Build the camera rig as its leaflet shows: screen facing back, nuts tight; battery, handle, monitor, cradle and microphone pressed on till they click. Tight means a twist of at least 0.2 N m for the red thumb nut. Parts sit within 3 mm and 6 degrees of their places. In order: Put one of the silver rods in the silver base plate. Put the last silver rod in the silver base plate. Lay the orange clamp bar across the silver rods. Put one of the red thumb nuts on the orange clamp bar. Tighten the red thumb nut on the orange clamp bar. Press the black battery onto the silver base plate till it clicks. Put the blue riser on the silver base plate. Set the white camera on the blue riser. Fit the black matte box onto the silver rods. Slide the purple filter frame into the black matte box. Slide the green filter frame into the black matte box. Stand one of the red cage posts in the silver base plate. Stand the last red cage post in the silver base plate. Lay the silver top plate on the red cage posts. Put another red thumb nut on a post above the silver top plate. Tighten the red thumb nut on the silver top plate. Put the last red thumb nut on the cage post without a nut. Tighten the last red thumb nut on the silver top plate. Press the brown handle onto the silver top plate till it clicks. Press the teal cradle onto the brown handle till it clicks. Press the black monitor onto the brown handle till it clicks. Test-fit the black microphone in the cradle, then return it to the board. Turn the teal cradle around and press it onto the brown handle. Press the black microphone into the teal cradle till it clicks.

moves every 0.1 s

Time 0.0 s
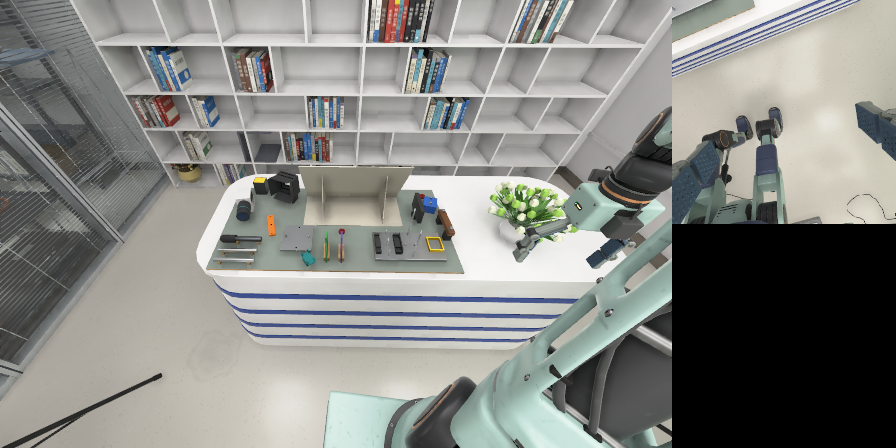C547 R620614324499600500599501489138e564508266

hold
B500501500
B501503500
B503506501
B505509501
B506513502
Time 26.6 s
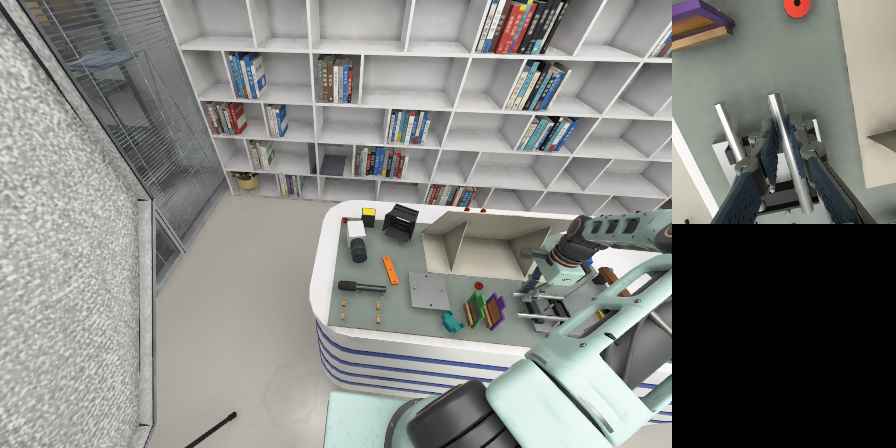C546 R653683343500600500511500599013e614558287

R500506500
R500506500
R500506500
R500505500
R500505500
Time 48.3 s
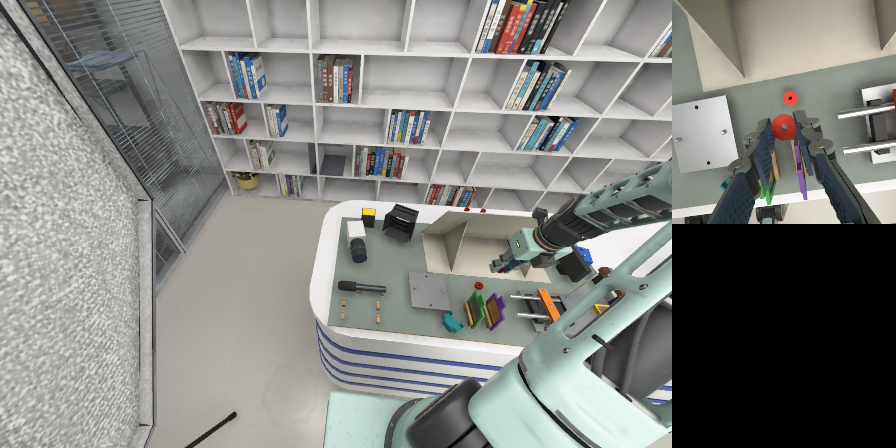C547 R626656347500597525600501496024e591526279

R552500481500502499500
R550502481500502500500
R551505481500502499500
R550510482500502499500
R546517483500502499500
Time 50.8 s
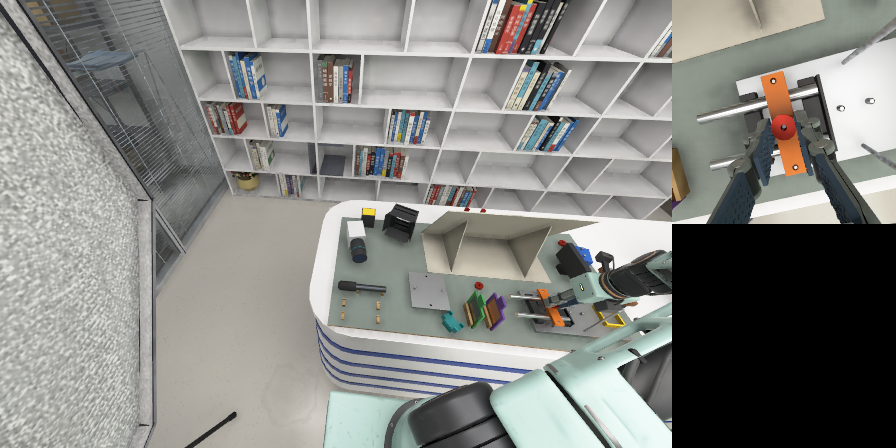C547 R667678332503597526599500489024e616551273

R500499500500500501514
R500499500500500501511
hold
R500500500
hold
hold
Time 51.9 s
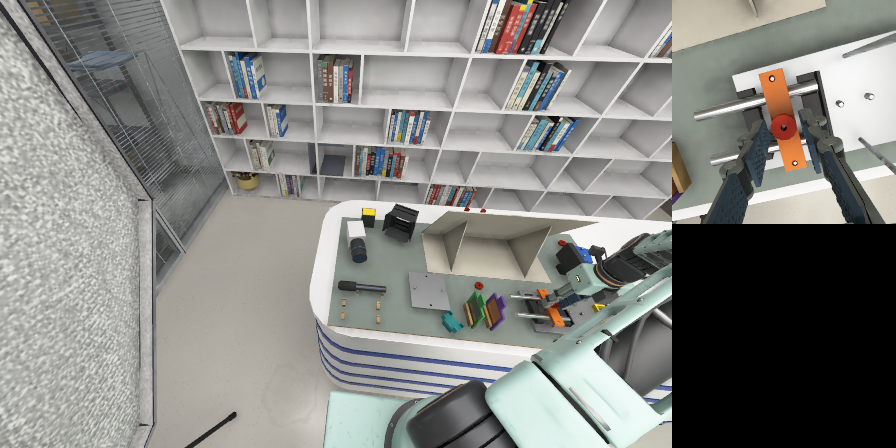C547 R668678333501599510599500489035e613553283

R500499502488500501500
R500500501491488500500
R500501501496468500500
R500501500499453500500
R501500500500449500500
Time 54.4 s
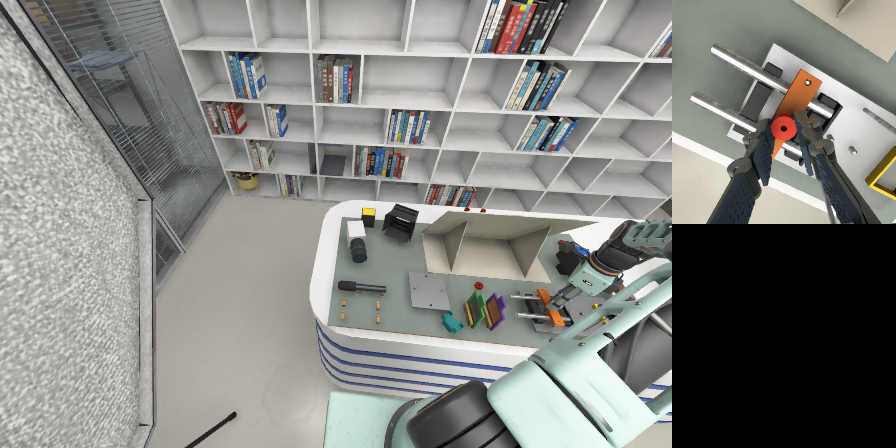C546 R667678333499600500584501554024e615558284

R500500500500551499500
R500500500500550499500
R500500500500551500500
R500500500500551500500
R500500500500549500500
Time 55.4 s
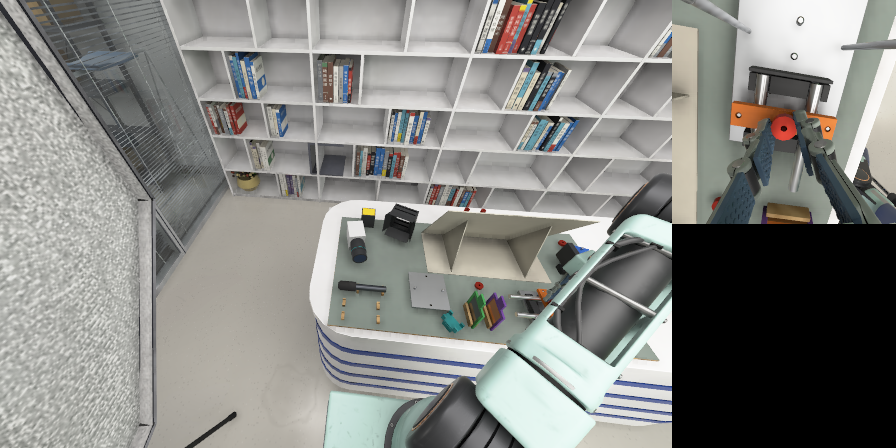C547 R668678333499600500522501402024e606557298

R500500500499550500500
R500500500500551499500
R500500500500550499500
R500500500499549500500
R500500500499550500500
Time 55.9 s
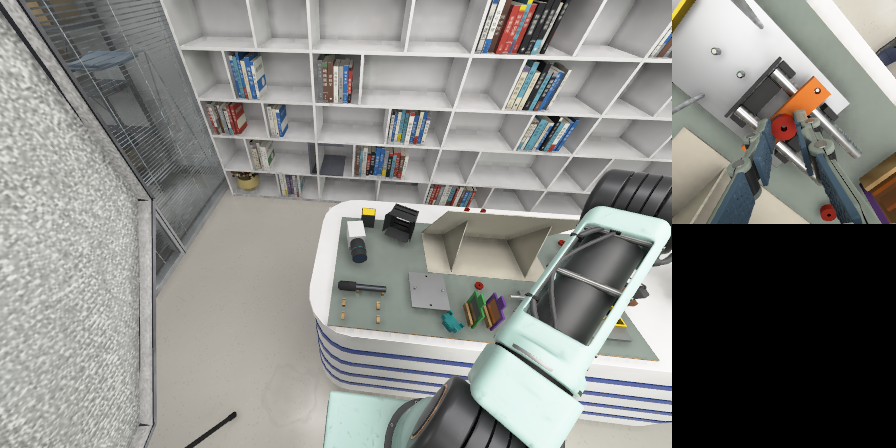C547 R668678333499600500432500426024e601558304

R500500500500550500500
R500500500500550500500
R500500500499551500500
R500500500499550500500
R500500500500550499500
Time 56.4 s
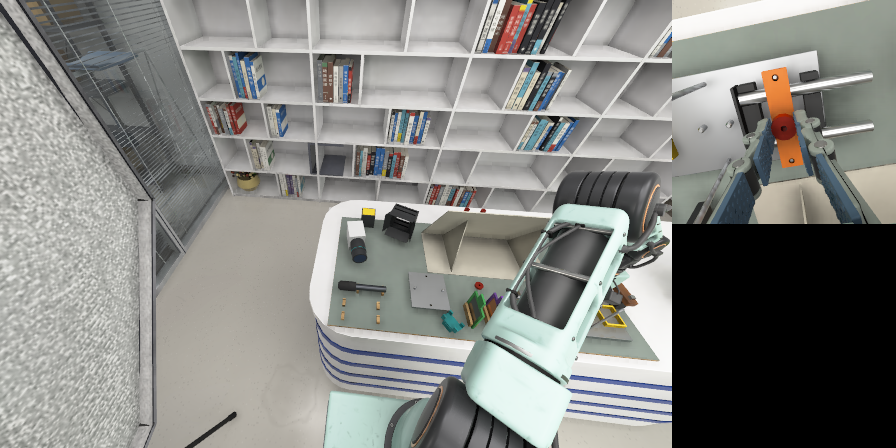C547 R668678333500600500401499513024e597562310

R500500500500550499500
R500500500499550500500
R500500500499539500500
R499500500500519500500
hold
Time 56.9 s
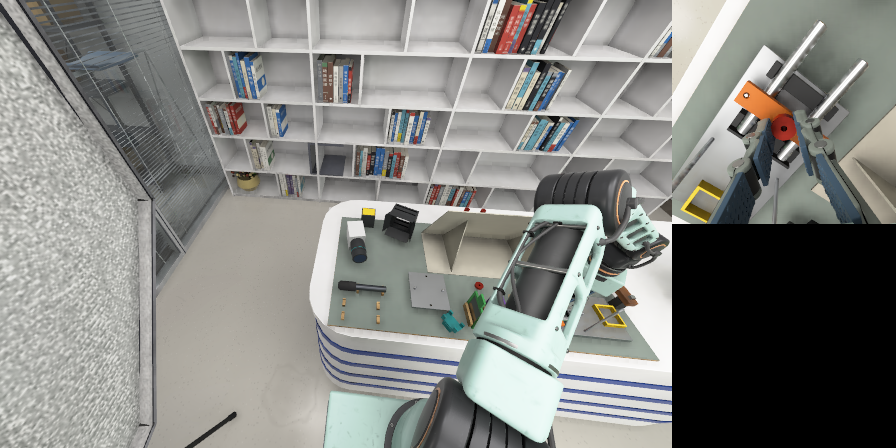C547 R668678333500600500428500570024e594564314

R499500500500500500500
hold
R500500500500500500514
R500500500500500500511
hold
hold
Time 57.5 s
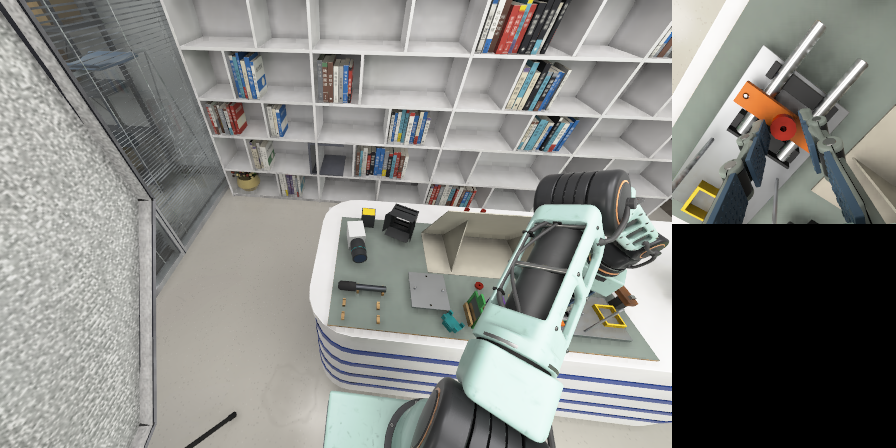C547 R668678333500600500429500570035e594564315

R500500499500488500500
R500500499500467500500
R500499500500453500500
R500499500500449500500
R500500500500449500500
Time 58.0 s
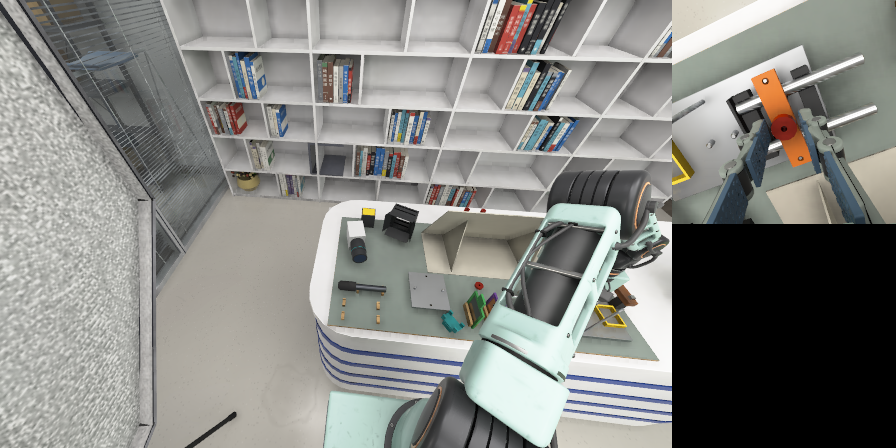C547 R668678333500600500401500515035e596562311

R500500500500449500500
R500500500500449500500
R500500500500448500500
R500500500500449500500
R500500500500448500500
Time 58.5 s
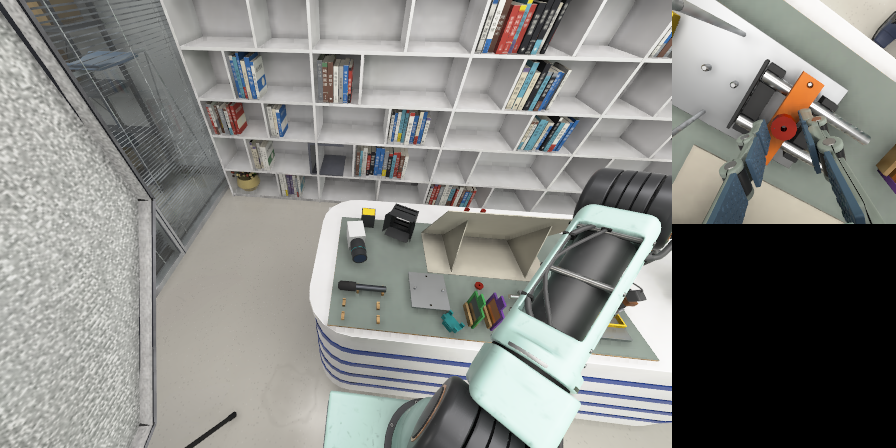C547 R668678333500600500432500427035e601558305

R500500500500448501500
R500500500500448501500
R501500500500448500500
R500500500500448500500
R500500500500448500500
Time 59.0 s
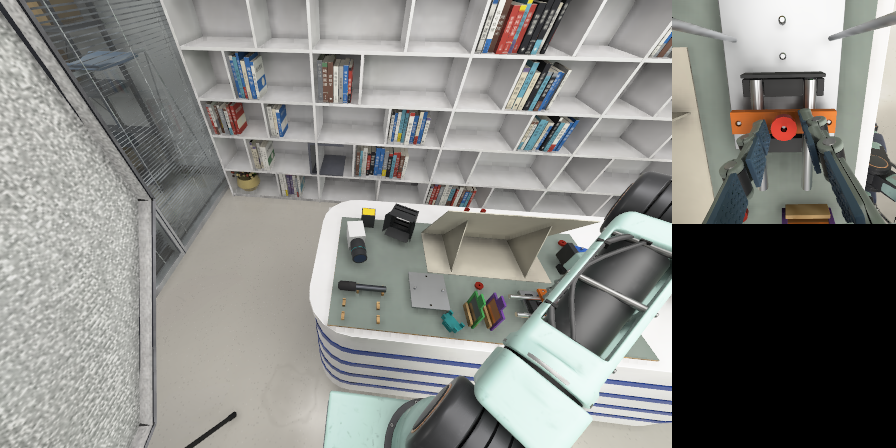C547 R668678333500600500523500403035e605557299

R500500500500448500500
R500500500500448500500
R500500500500448500500
R500500500500449500500
R500500500500448500500
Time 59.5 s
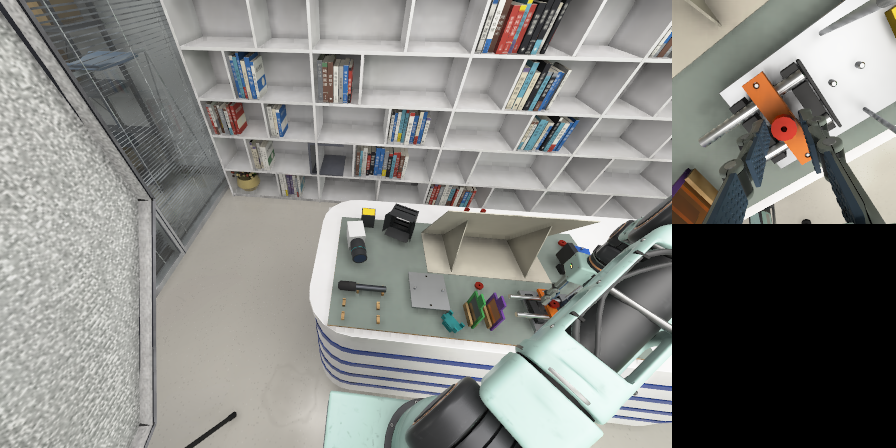C547 R668678333500600500594500465035e610556292

R500500500499448500500
R500500500499448500500
R500500500500448501500e511504484
R500500500500449501500
R500500500500449500500
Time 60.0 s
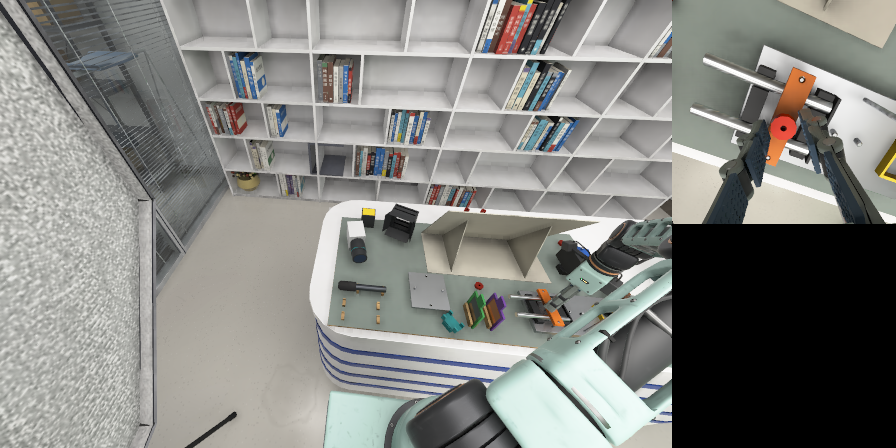C546 R668678333499600499580501560035e615558285

R499500500500449500500
R500501500500449500500
R501501500500449500500
R500500500500461500500
R500499500500481500500
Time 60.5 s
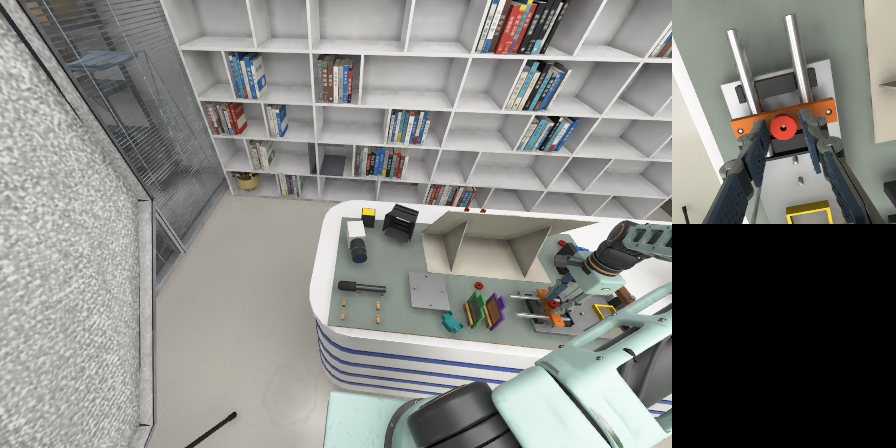C547 R667678334500600499502501600035e619560279

hold
hold
R500500500500500500477
hold
hold
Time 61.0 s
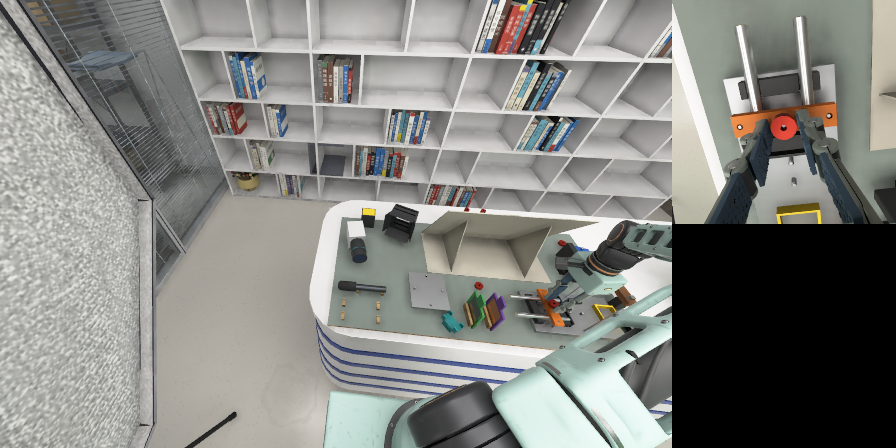C547 R667678333500600499498501600025e619560279

hold
hold
hold
R500500500500512500500
R500500500501533500500
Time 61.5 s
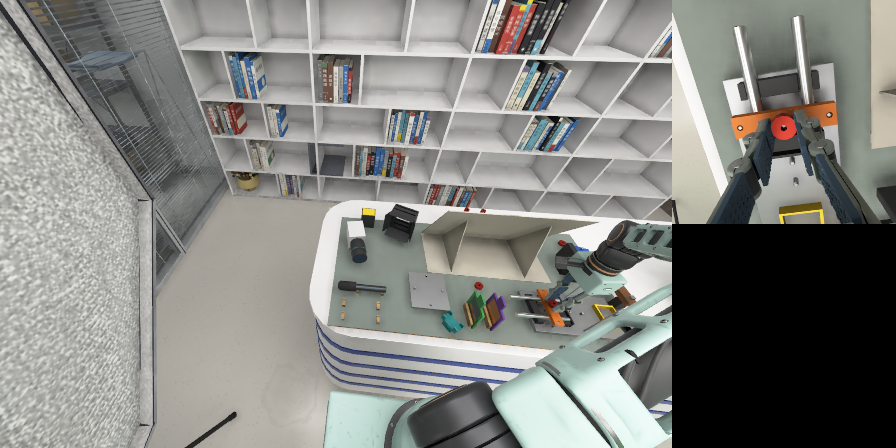C546 R667678334500600499505501600024e618560280

R500500500501547500500
R500500500500551500500
R500500500500551500500
R500500500500552500500
R500500500500552500500
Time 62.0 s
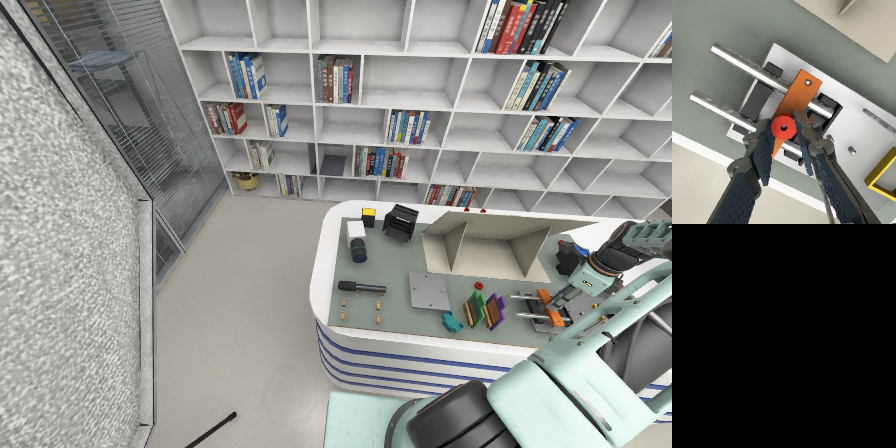C546 R668678333499600500584500555024e615558285

R500500501500552500500
R500500501500551500500
R500500501500551500500
R500500501500551500500
R500500501500552500500
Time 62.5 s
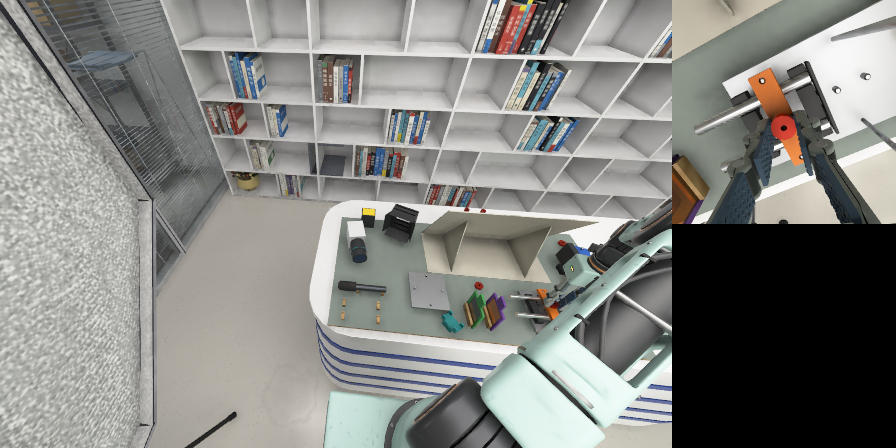C546 R667678333499600500592501461024e610557292

R500500501500553500500
R500500500500552500500
R500500500500552500500
R500500500500551500500e493502510
R500500500500551500500
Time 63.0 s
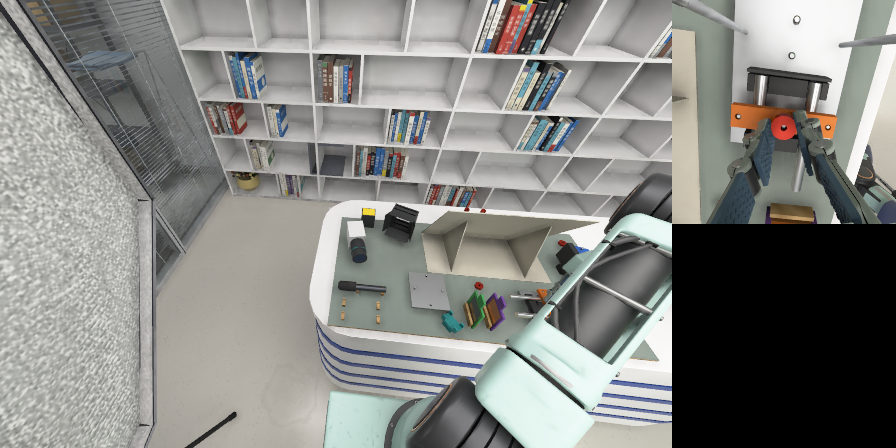C547 R668678333499600500518500402024e605557299

R500500500500552500500
R500500500499552500500
R500500500499552500500
R500500500500551499500
R500500500500552499500
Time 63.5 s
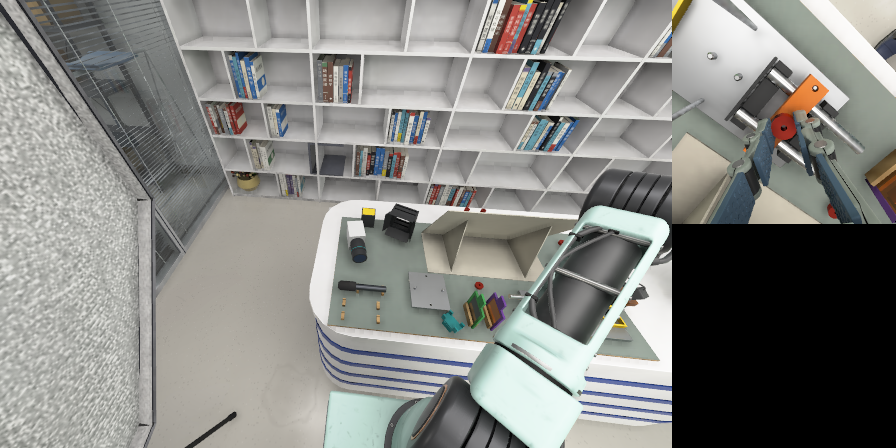C547 R668678333500600500428500431024e601558305

R500500499500551500500
R500500499499552500500
R500500499499551500500
R500500499500551500500
R500500499500551500500
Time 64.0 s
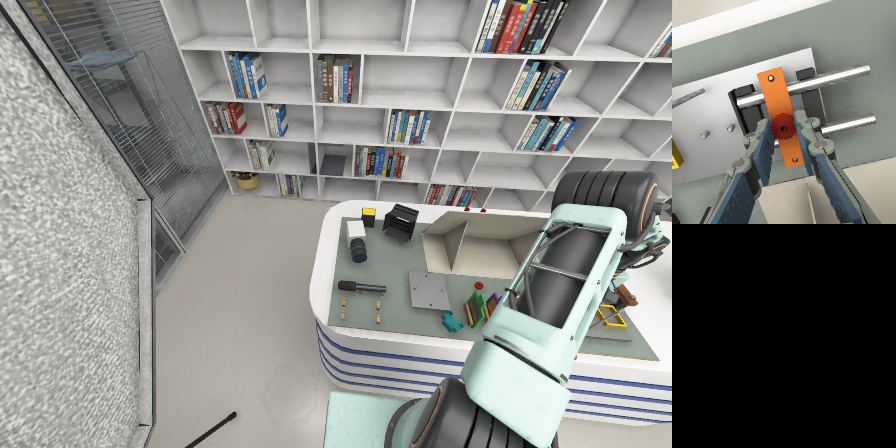C547 R668678333500600501402500522024e596562311

R499500499499551500500
R499500499499540500500
R499500499499519500500
hold
hold
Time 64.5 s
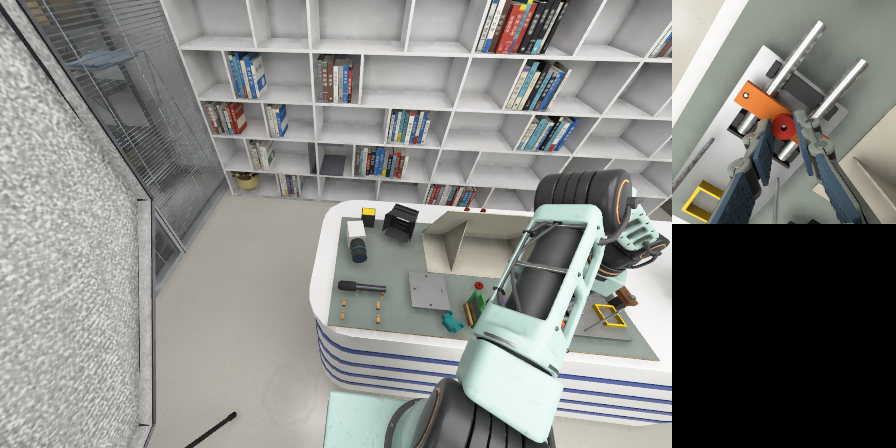C547 R668678333500600500429500570024e594564314

R499500499499499500514
R499500499499499500511
hold
R500500501500500500500
R500500501500496500500
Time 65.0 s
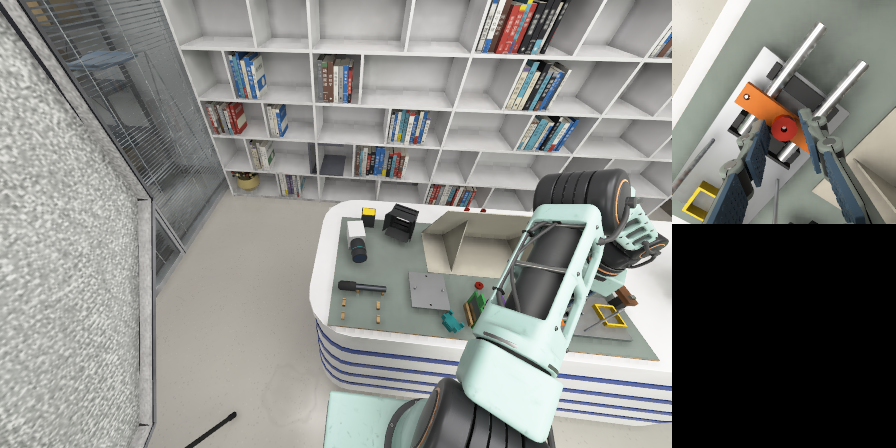C547 R668678333500600500429500570035e594564315

R500500500500478500500
R501500500500459500500
R500500500500450500500
R500500500500448500500
R500500500500448501500
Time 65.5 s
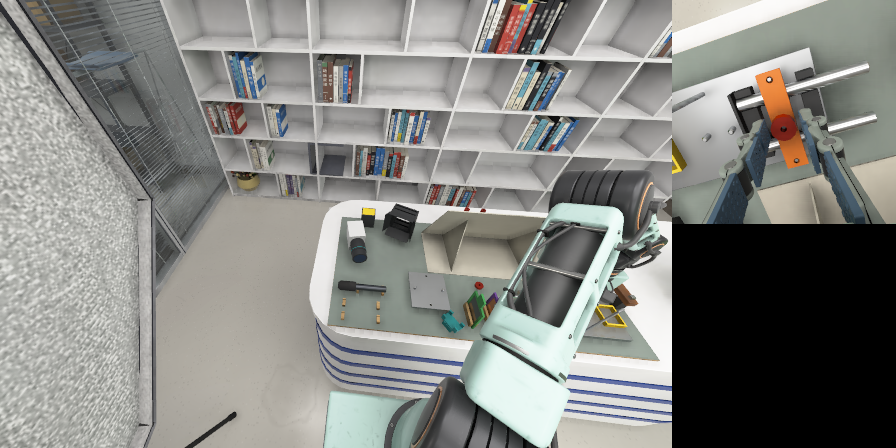C547 R668678333500600500400500506035e597561311

R501500500500449501500
R500500500500448500500
R499500500500448500500
R500500500500449500500
R501500500500449500500
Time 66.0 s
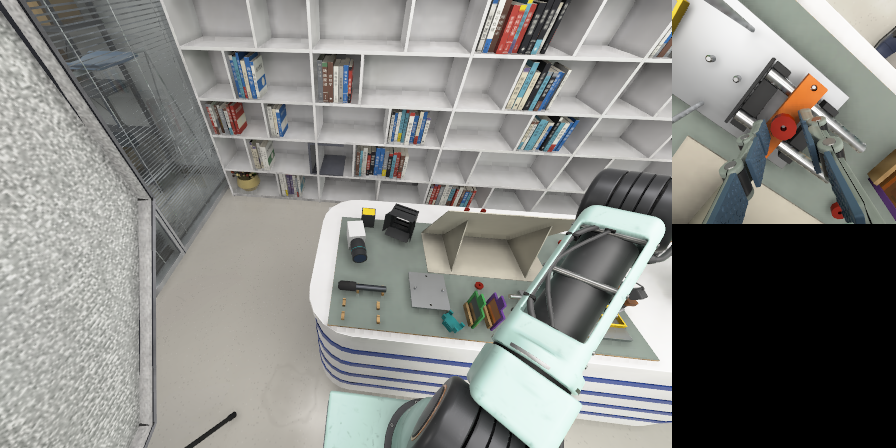C547 R668678333500600500440500420035e601558305

R500500500500449501500
R500500500500448501500
R500500500500449500500
R500500500500450500500
R500499500500449500500
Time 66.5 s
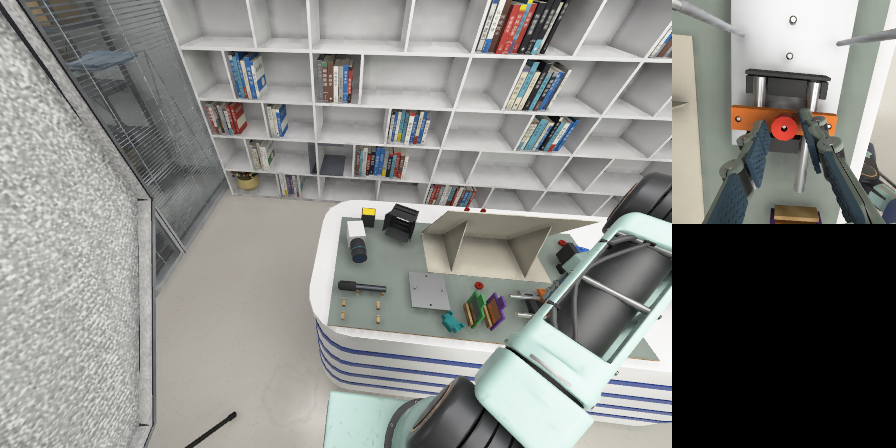C547 R668678333500600500533500406035e606557298

R500500500500449501500
R500500500500449501500
R500501500500448500500
R500500500500449500500
R500500500500448500500
